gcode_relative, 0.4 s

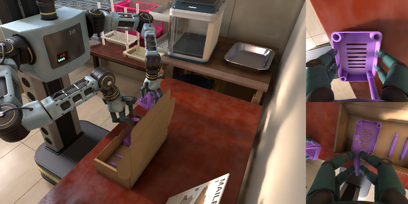R 451 -56 742, 19 27 -94, 23 -95 -23, 6, tips 19 -11 129, 19 11 130, -19 12 130, -19 -11 130. L 404 239 633, 0 -1 -100, 96 -26 0, 83, tips 19 49 131, 19 -50 132, -19 -50 131, -19 49 132. Base. Camera 868 -600 1352, -38 70 -61, 87 49 2

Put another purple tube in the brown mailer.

T1 G91 G1 X32.2 Y-51.1 Z-11.8 A-10.8 B8.0 C-8.9 S0.0
T2 G91 G1 X0.0 Y0.0 Z0.0 A0.0 B0.0 C0.0 S67.7
